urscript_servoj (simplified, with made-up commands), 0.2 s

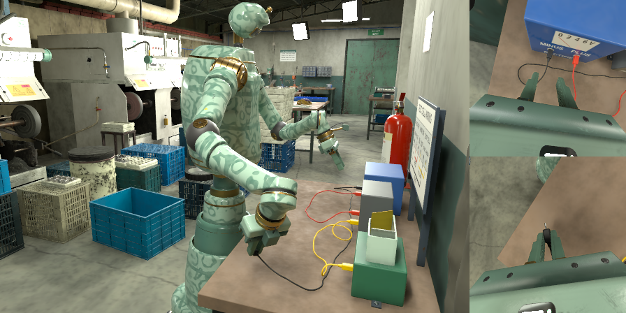R joints -10 60 15 61 121 -128 -112, 197 -604 65, -29 41 -87, 83 56 -1, 13. L joints 33 11 -51 106 45 -111 78, 475 32 130, 49 -10 -87, -20 -98 0, 36. Torso joints 366. Base. Camera 284 -1446 510, -16 96 -23, 99 16 0
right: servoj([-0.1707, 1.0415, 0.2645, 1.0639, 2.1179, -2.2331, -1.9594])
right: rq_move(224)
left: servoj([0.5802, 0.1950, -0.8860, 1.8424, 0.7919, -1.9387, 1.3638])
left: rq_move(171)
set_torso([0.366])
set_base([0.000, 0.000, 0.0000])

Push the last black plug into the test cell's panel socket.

right: servoj([-0.1986, 1.0434, 0.2938, 1.0821, 2.1655, -2.1736, -1.8380])
right: rq_move(255)
